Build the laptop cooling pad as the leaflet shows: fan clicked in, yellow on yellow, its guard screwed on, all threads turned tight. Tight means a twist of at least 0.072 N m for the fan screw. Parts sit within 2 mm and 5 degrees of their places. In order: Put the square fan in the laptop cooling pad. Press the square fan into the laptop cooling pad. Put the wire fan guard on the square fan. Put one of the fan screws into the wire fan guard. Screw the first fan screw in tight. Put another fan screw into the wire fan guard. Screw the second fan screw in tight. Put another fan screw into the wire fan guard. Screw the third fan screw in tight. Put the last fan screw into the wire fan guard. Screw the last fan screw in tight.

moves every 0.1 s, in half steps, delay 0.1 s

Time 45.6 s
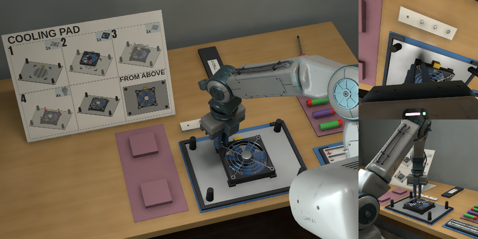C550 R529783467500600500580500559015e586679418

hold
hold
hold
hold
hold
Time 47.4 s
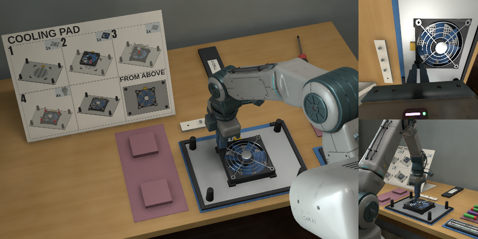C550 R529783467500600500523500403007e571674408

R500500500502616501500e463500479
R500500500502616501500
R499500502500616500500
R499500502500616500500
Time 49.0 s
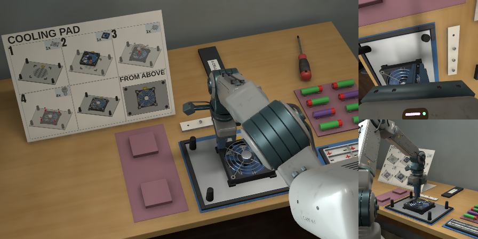C550 R529784466500600500496500600007e543680393

R503500500501616498500
R503500500501614498500
R503500500500612500500e463528482
R501500498500604500500
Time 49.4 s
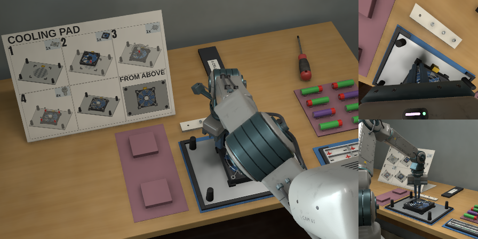C550 R529784467500600500571500570007e537684390

R501500498501566498500
R501500498501526498500
hold
hold
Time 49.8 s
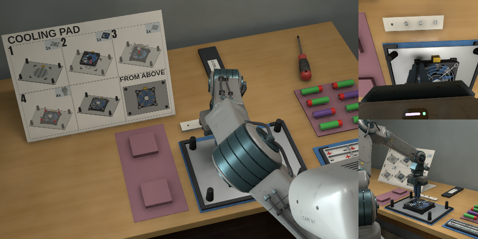C550 R529784467500600500596500528007e532688387

R503500500500498500510
R501500498500500500508
hold
R500500500
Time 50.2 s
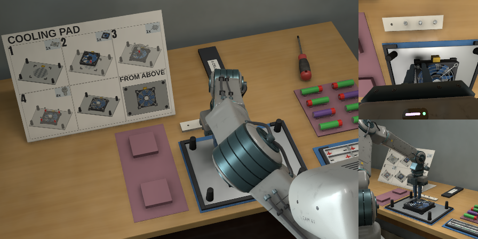C550 R529784466500600500596500528015e532687387

R500500500500492500500
R502500501498452499500
R500500500498410499500
R500498500500388500500
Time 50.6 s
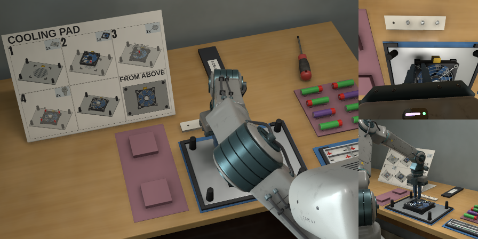C550 R529784466500600500592500540015e533687388

R500498500500384500500
R500498500498384499500
R502500501498384499500e529482518
R500500500499384502500
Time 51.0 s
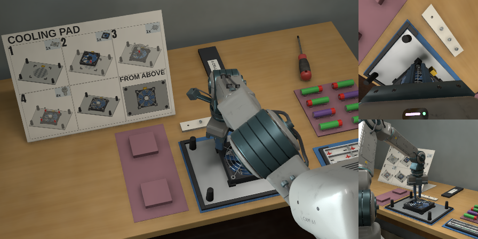C550 R529784466500600500534500594015e540681391

R501500498499384502500
R500500500498384499500
R500500500498384499500
R500498500500384500500
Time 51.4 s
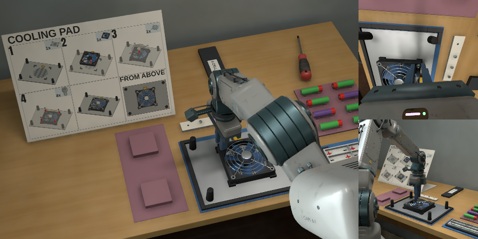C550 R529784467500600500453500588015e547678395

R502498501500384500500
R500498500500384500500e529492515
R500502500498384499500
R501500498498384499500
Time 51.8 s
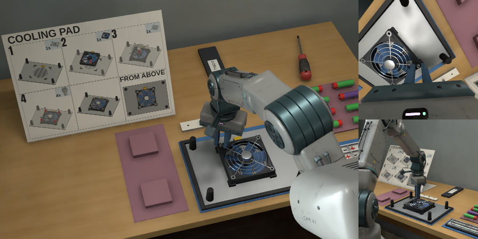C550 R529784467500600500403500525015e554675398

R500498500500384500500
R500498500500386500500
R500500500498384499500
R500500500498384499500
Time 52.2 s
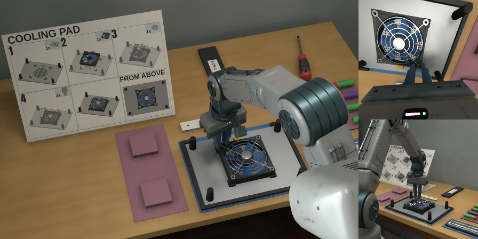C550 R529783467500600500416500445015e561674402

R500500500500384500500
R500500500500384500500
R501500498500384500500e526500515
R500500500498384499500
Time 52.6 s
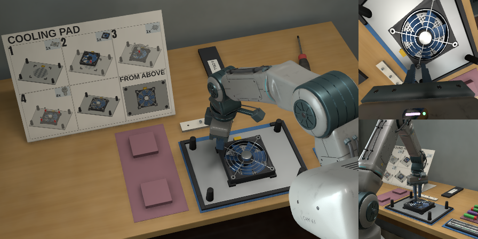C550 R529783467500600500485500401015e568674406

R500500500498384499500
R502500501500384500500
R500500500500384500500
R500500500500384500500
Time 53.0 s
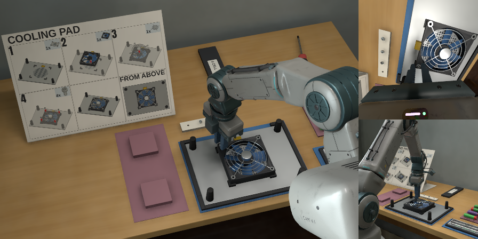C550 R529783467500600500563500422015e574675410

R500500500500384500500
R500500500499386502500
R501500498500386500500
R500500500500388500500e527510518
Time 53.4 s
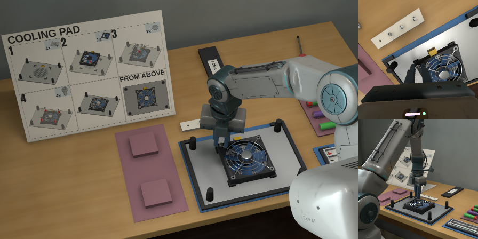C550 R529783467500600500600500494015e581676414

R500498500500396500500
R500500500500434500500
R500502500500474500500
hold
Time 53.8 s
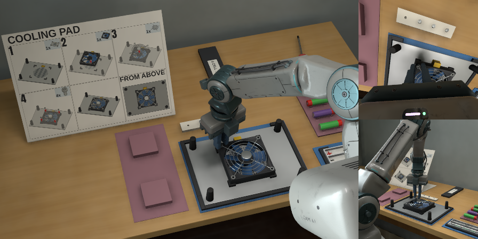C550 R529783467500600500581500558015e586678417

R500498500500500500485
hold
hold
hold
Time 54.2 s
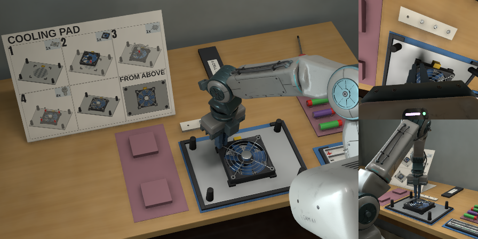C550 R529783467500600500580500560008e586678418

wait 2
R501500498500548500500
R501500498500594500500
R501500498500614500500
R501500498500614500500
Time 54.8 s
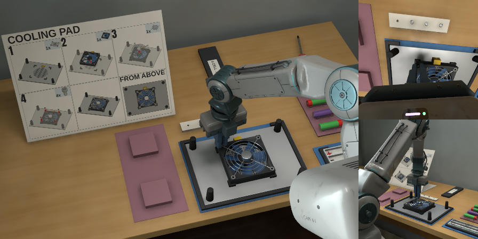C550 R529783467500600500595500531007e584677416

R501500498500616500500
R501500498500616500500
R500500500500616500500
R500500500500616500500e462494478
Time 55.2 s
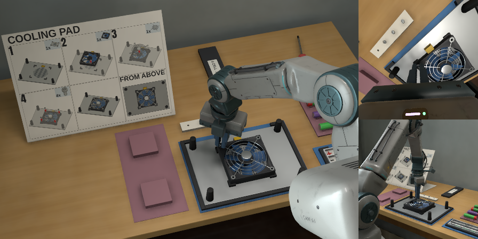C550 R529783467500600500587500451007e577675412

R500500500500616500500
R500500500500616500500
R500500500500616500500
R500500500500616500500
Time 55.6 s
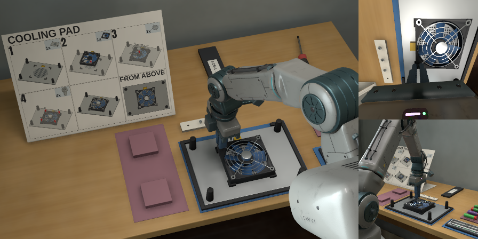C550 R529784467500600500523500403007e570674408

R500500500500616500500
R500500500500616500500
R500500500503616500500
R502500501503616500500
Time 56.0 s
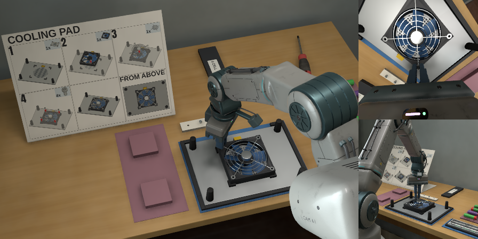C550 R529784466500600499443499418007e564674404

R502500501500616500500e463506479
R502500501500616500500
R500500500500616500500
R502500501503616500500
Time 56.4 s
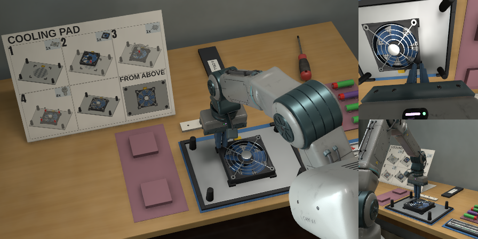C550 R529784466500600499401500486007e557675400

R502500501501616498500
R502500501500616500500
R502500501500616500500
R502500501501616498500
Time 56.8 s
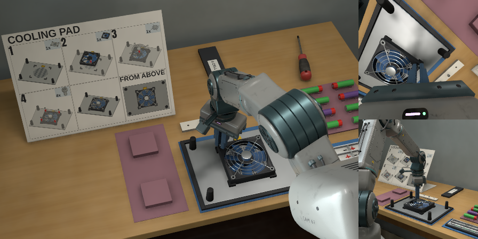C550 R529784466500600499423500564007e550677397

R502500501501616498500
R502500501503616500500e460518479
R502500501503616500500
R503500500501616498500
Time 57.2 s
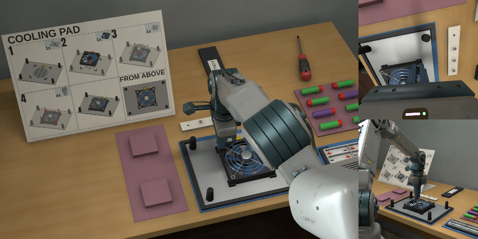C550 R529784466500600500496500600007e543680393

R503500500500616500500
R501500498502616501500
R501500498503612500500
R501500498501602498500
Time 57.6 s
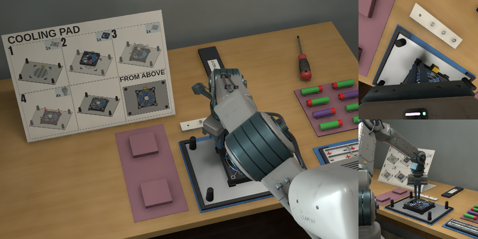C550 R529784467499600500571501570007e537684390

R501500498498566499500e476522489
hold
R501500498500504500500
hold
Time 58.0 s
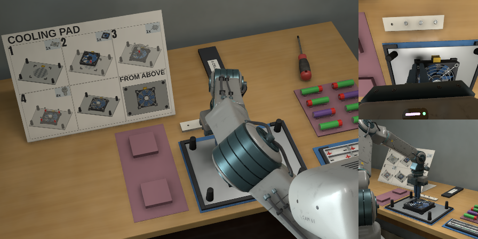C550 R529784467500600500596501528007e532688387

hold
R501500498500500497510
R501500498500500497508
R500500500500500500500
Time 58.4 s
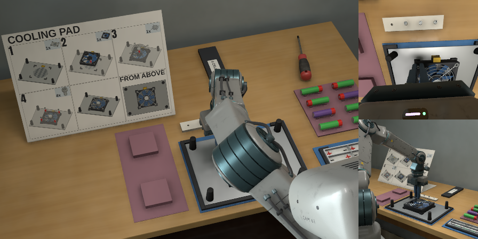C550 R529784466500600500596500528017e532688387

hold
R502498501500492500500
R500498500500452500500
R500500500500412500500
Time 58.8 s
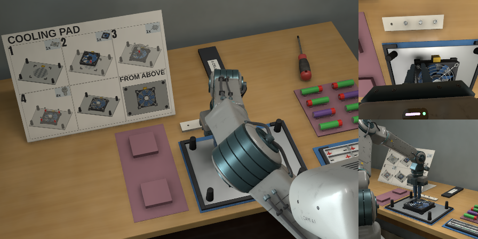C550 R529784466500600500595500530015e532688387

R503500500498390499500
R500500500498384499500
R500498500500382500500
R500500500500384500500
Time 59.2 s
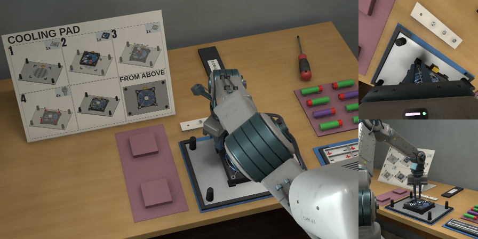C550 R529784466500600500553500585015e538683390

R500498500498384499500e531482516
R500500500498384499500
R502500501498384499500
R502500501499384502500
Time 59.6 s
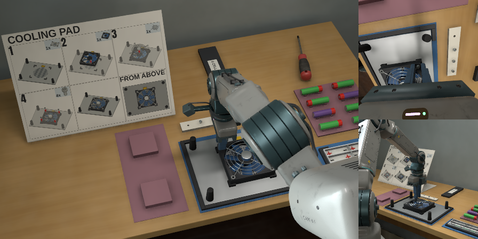C550 R529784466500600500472500596015e545679394

R500498500499384502500
R501500498498384499500e529490515
R500500500498384499500
R500500500500384500500
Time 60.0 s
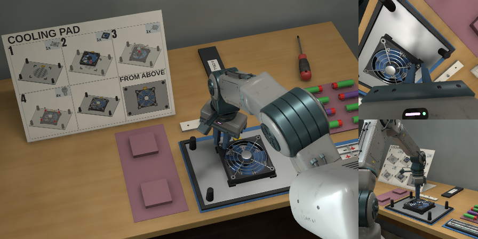C550 R529784467500600500410500544015e552676398

R500498500500384500500
R501498498500384500500
R500500500498384499500
R502500501498384499500
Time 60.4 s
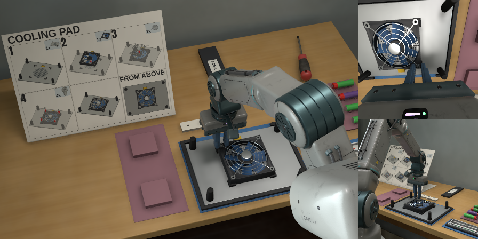C550 R529784466500600500407500463015e559674401

R500500500500384500500e526500515
R500500500500384500500
R500500500498384499500
R500498500498384499500
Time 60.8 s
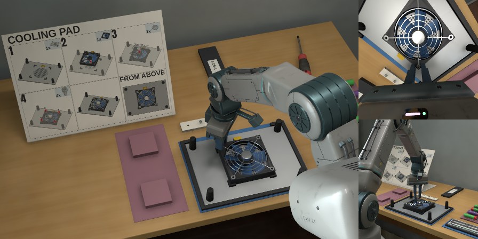C550 R529784467500600500464500407015e565674405

R500500500500384500500
R500500500500384500500
R500500500500386500500
R500500500500386500500
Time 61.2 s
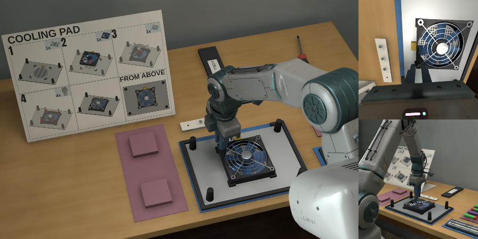C550 R529783467500600500545500411015e572674409

R501500498500384500500
R501500498500384500500e528506519
R500500500498384499500
R498500499498384499500
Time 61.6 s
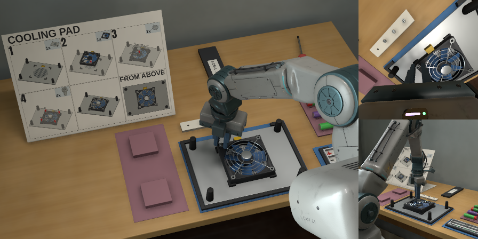C550 R529783467500600500596500473015e579676413

R500500500499386502500
R500498500499398502500
R500500500500436500500
R500500500500474500500
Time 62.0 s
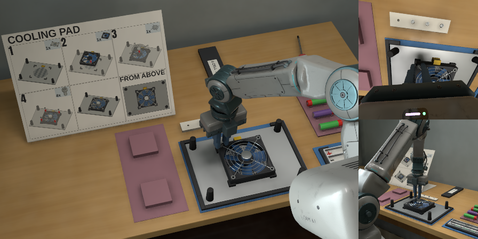C550 R529783467500600500587500550015e585678417

hold
R500500500500500500485
hold
R500500500
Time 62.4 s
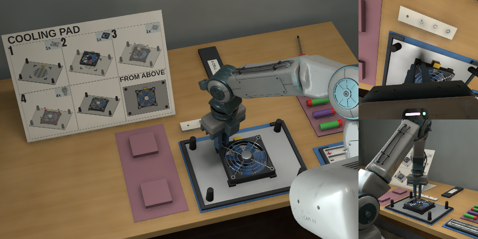C550 R529783467500600500580500560010e586679418

hold
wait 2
R500500500500546500500
R500500500500594500500
R500500500500616500500e463484476
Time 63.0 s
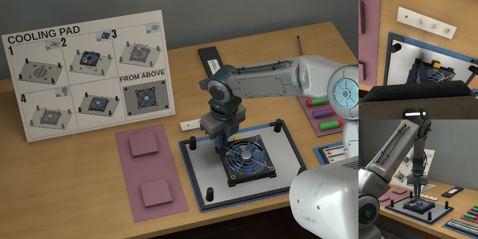C550 R529783467500600500586500550007e585678417

R500500500500616500500
R500500500501616498500
R500500500501616498500
R500500500500616500500
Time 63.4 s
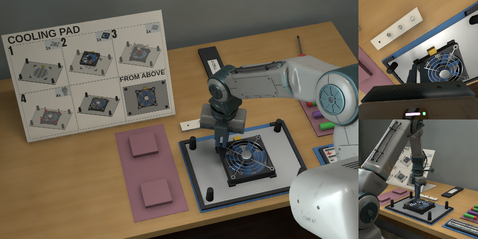C550 R529783467500600500595500470007e578675413

R500500500500616500500
R500500500500616500500
R500500500501616498500
R502500501500616500500
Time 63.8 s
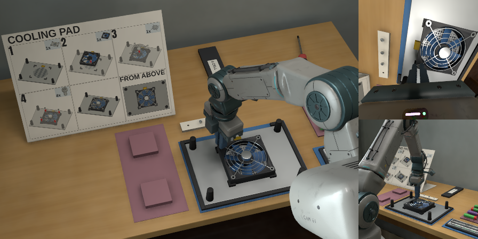C550 R529783467500600500542500409007e572674409

R502500501500616500500
R500500500500616500500e464500477
R500500500501616498500
R500500500501616498500
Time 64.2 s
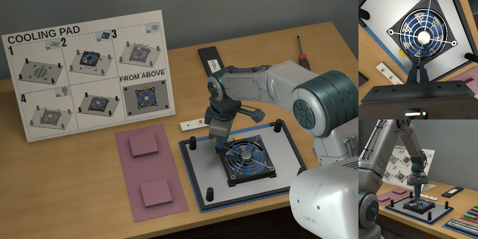C550 R529784467500600499461499408007e565674405

R500500500502614501500
R502500501502616501500
R502500501500616500500
R502500501500616500500
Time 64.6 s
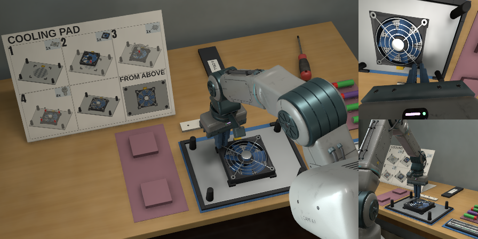C550 R529784467500600500406500466007e559674401

R502500501500616500500
R502500501503616500500e462510478
R500500500501616498500
R500500500501616498500
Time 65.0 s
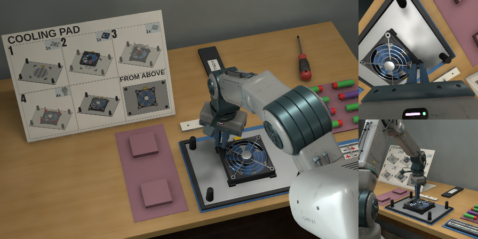C550 R529784466500600499412500547007e552676398

R500500500502616501500
R502500501502616501500
R502500501502616501500
R502500501500616500500
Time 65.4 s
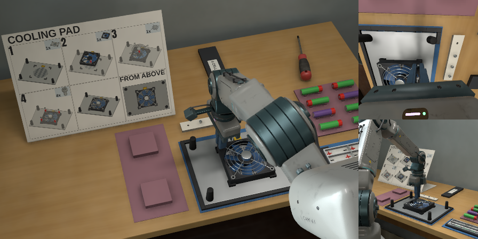C550 R529784466500600500475500597007e545679394

R500500500501616498500e459524478
R500500500501616498500
R500500500503616500500
R503500500502614501500
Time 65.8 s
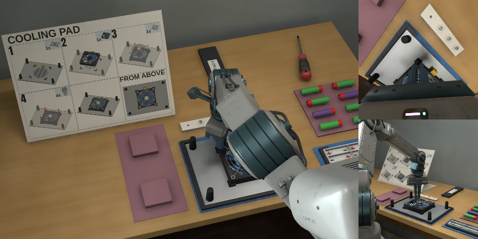C550 R529784467500600500555500584008e538683390

R503500500500604500500
R501500498500566500500
R500500500501526498500
hold
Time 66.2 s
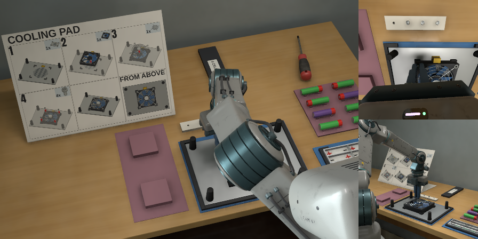C550 R529784467499600500595501530008e533687388

hold
R501500498500500500510
R501500498500500500508
hold
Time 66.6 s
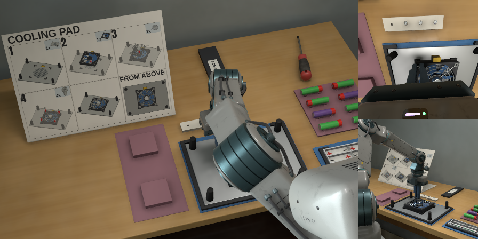C550 R529784467500600500596500528013e532687387

hold
R500498500500498500505
R500484503500492500500
R498468506500478500500
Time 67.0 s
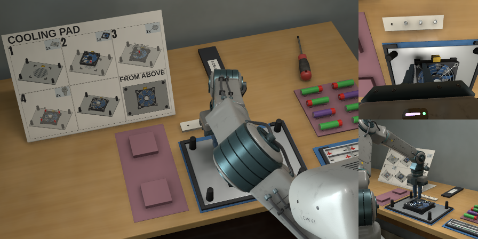C550 R529784466500600500596500529020e532687387

R493464515498446499500
R488474521498414499500e521490522
R485488529498398499500e521496529
R484494531499394502500e523500533
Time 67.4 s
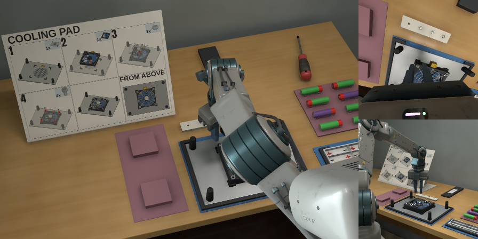C550 R527778470501600500574500568020e536684389

R484498533499394502500
R484500533500396500500
R484500533500396500500
R484500531500394500500
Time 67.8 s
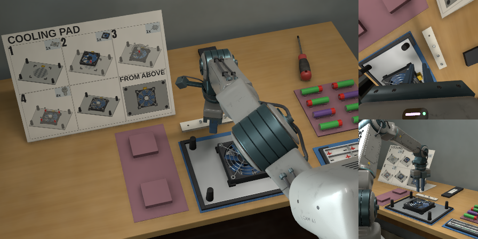C550 R524777477500600500507500600020e540685396

R486500532500394500500
R483500532500394500500
R484502533498396499500
R486506532498396499500
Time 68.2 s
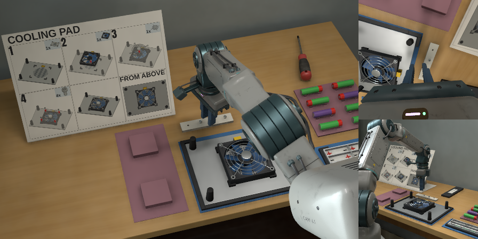C550 R520777483500600500437500577020e545687404

R485510529500394500500
R486516525500394500500e511526531
R490526520500394500500e511524529
R492532517500400500500e511524529
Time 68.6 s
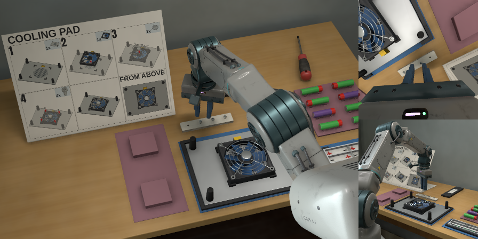C550 R518780489500600500401500513020e549692411

R496536512500424500500
R498540506500450500500
R499534502500476500500
R500522500
